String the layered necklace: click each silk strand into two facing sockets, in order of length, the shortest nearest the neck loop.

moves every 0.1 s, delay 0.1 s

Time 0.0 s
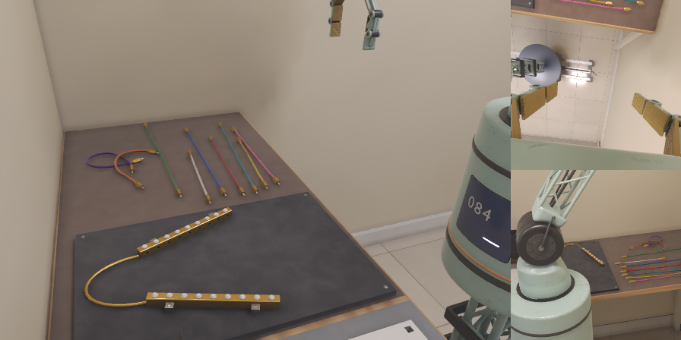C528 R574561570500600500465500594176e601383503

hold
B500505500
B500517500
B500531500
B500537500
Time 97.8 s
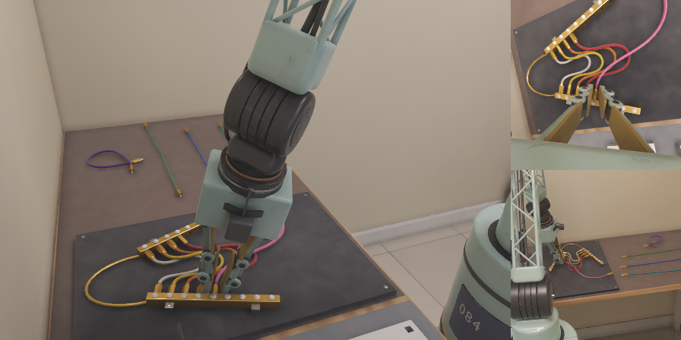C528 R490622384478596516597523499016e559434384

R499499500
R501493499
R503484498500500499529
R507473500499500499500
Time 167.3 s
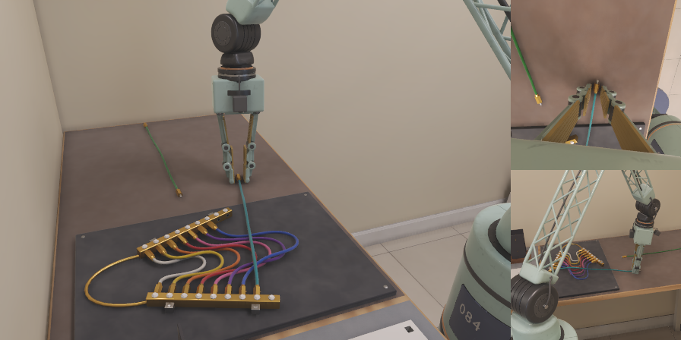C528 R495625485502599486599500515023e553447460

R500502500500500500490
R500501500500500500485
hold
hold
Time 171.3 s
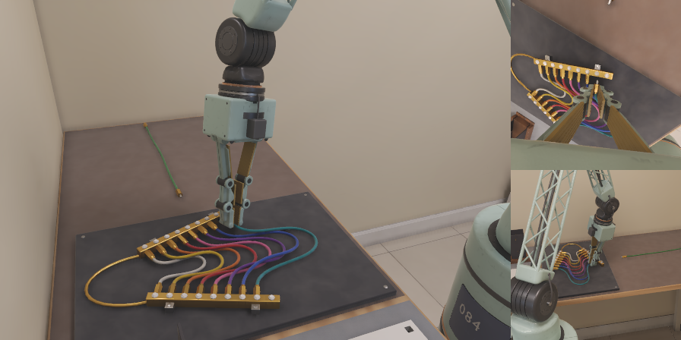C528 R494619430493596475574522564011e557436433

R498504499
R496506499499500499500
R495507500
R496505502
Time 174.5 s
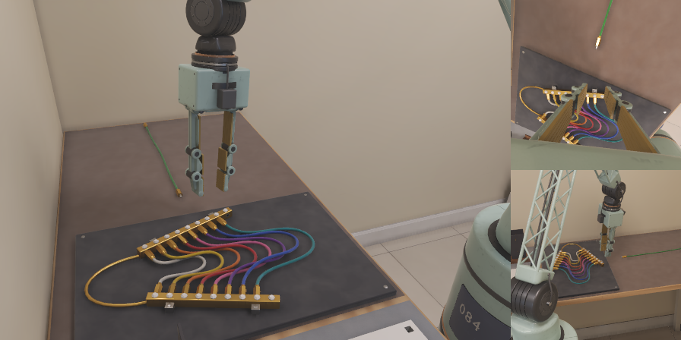C528 R478608449495599489584510554046e557436433

R461501540511510499500
R464501537511509499500
R469500531510508500500
R477500523508506500500
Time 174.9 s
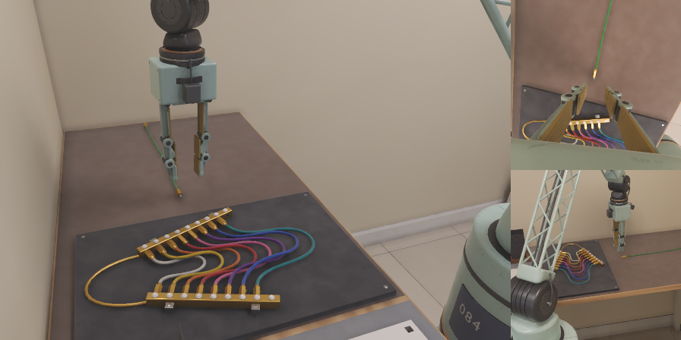C528 R463608463498600501590501543046e548443435

R486500514506504501500
R493501506
hold
R500500500
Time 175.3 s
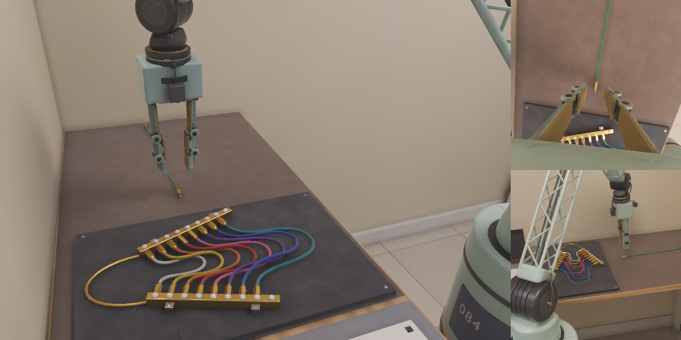C528 R460608467497600506592500540046e545445435

hold
hold
R500506501501500500479
R500514502502500501500
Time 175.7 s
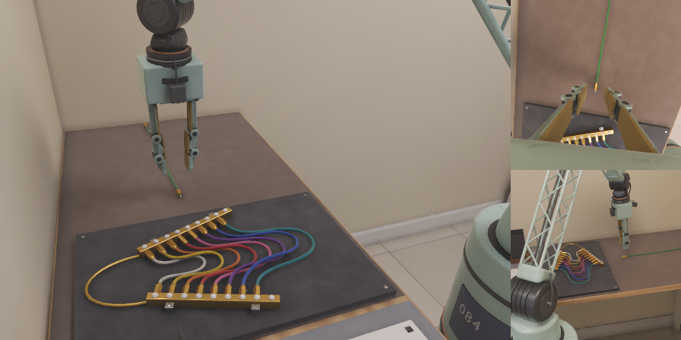C528 R460609467497600507592500540046e545445435

R499525502504500501500
R500531502506500502500
R499530502505500502500
R500524503504500502500
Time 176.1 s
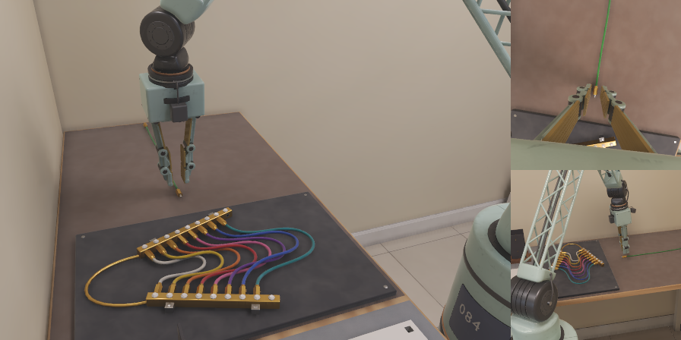C528 R459620468495599513592499540025e540449435

R499516503
R499513501
R500507501
hold
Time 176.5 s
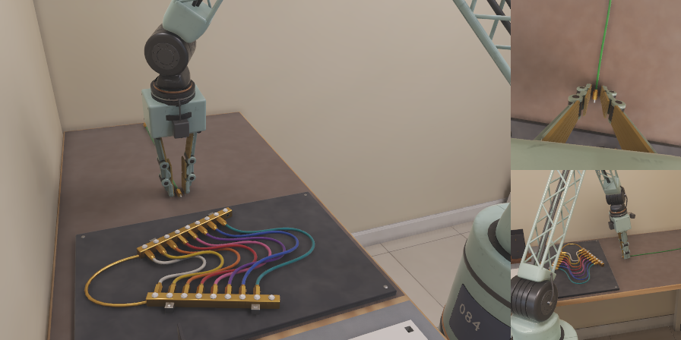C528 R459625469494599515592500540025e537451435

hold
R500501500500501500475
hold
R500501500500500500500
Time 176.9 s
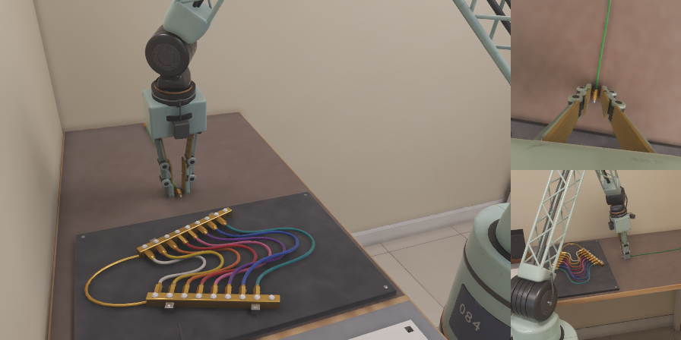C528 R459625469494599514592500540024e537451435

hold
hold
hold
R500499500
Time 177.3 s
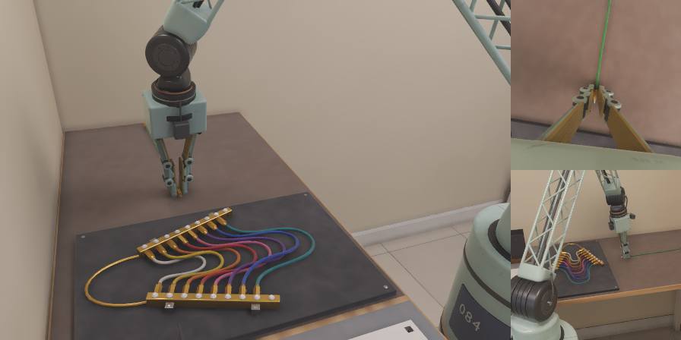C528 R459626469494599514592500540011e537451435

R500492499
R501485498500501500500
R505482493500502501500
R509486487500503501500
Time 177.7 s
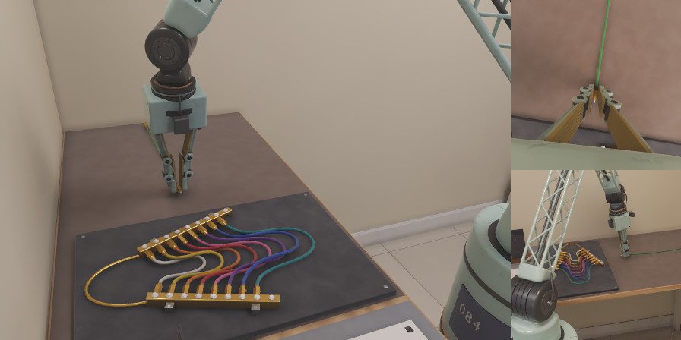C528 R460621468493599515592501539011e540448434

R516489476500504501500
R521491467499505501500
R527493458499506501500
R531492453499507502500
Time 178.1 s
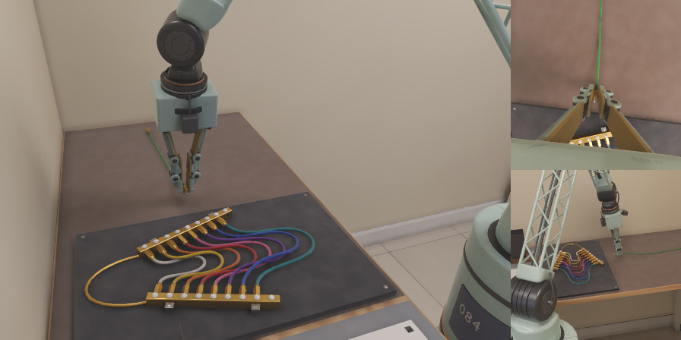C528 R468617455491598515595503532011e547441426

R532492450499508502500
R533492450498508502500
R533493451498508501500
R533492452497509501500
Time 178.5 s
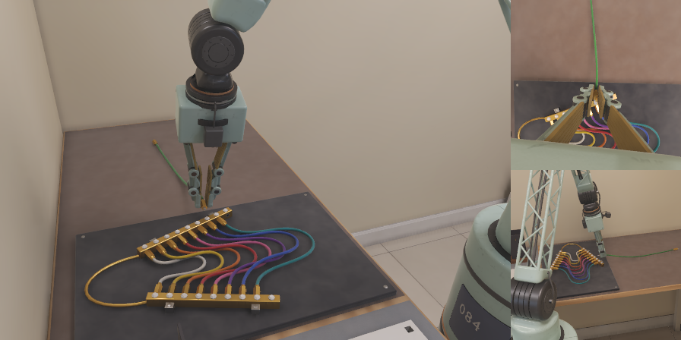C528 R482614435488598517597508522011e558433414

R532493451497510502500
R533494451498509502500
R534495450498507501500
R534495451498505500500
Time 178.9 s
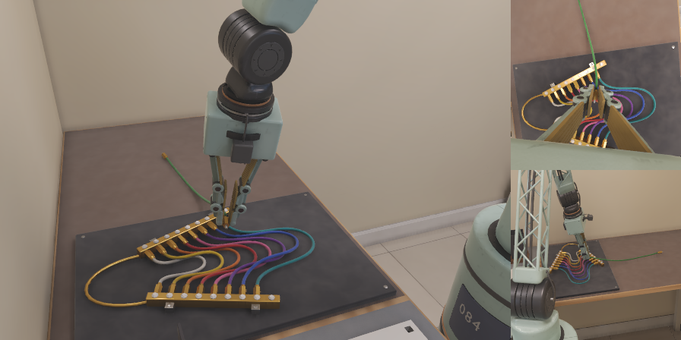C528 R496611415485597517599514509011e569427403

R534497451497504499500
R534499452497504500500
R531503457497505500500
R527507463498505500500
